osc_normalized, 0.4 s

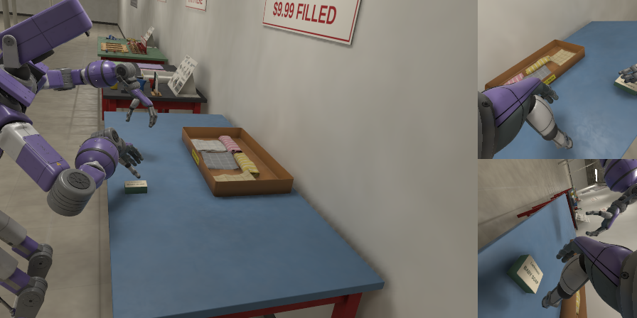R 456 -2 93, 61 5 -79, 1 100 7, 83, tips 15 -2 125, 21 96 126, 4 96 126, -13 96 122. L 492 289 183, -19 -16 -97, -94 30 14, 83, tips 15 2 125, 21 -96 125, 4 -96 126, -12 -96 122. Base. Camera 334 -1318 694, 34 86 -37, 94 -32 12

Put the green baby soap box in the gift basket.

[-0.014, 0.000, -0.097, 0.000, 0.000, 0.000, -0.57, 0.003, 0.024, 0.003, 0.001, -0.010, 0.003, 0.000, -0.014, 0.000, 0.000, -0.008, 0.000, 0.000, 0.000, 0.000, 0.000, 0.000, 0.000, -0.73, 0.000, 0.000, 0.000, 0.000, 0.000, 0.000, 0.000, 0.000, 0.000, 0.000, 0.000, 0.000, -0.002, 0.000, 0.000]
